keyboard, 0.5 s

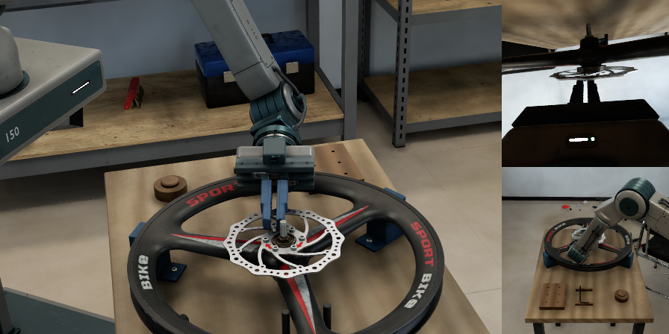R 2 632 950, -6 26 -97, 100 0 -6, 7. Camera 745, -2 50 86, 100 5 0

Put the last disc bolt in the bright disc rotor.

> f4 x7
